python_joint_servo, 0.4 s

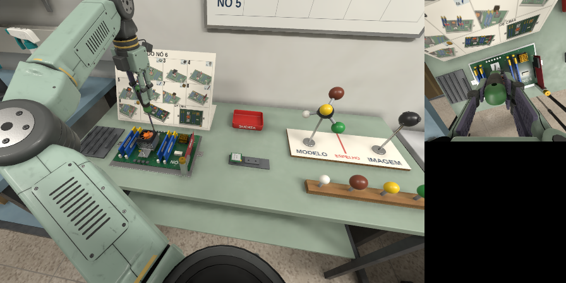R joints -68 108 78 68 77 107 15, 726 319 204, 0 0 -100, -31 -95 0, 32. Torso joints 598. Base. Head 9 46. Camera 236 12 529, 69 10 -72, 15 -99 0
arm.servo_j([-1.195, 1.887, 1.366, 1.182, 1.342, 1.870, 0.264])
arm.gripper.move(0.032)
torso.move(0.598)
base.move(0.000, 0.000, 0.000)
head.move(0.151, 0.800)

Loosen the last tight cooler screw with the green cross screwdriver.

arm.servo_j([-1.191, 1.880, 1.362, 1.175, 1.352, 1.876, 1.247])
arm.gripper.move(0.023)
